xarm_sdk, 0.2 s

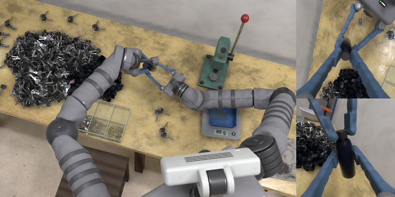R 621 -197 917, 94 35 -3, 31 -80 51, 28. L 607 -170 968, 17 -49 -86, -69 57 -46, 21. Camera -55 242 2303, 36 -24 -90, -50 -87 3
right.set_servo_cartesian([620.6, -196.9, 917.1, 92.9, -59.1, 107.8])
right.set_gripper_position(193)
left.set_servo_cartesian([606.7, -169.9, 967.9, -151.9, -14.0, -136.9])
left.set_gripper_position(142)

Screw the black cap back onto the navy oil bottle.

right.set_servo_cartesian([620.3, -196.8, 917.8, 93.1, -59.2, 108.1])
right.set_gripper_position(2)
left.set_servo_cartesian([606.7, -169.9, 966.1, -150.6, -9.5, -145.2])
left.set_gripper_position(0)
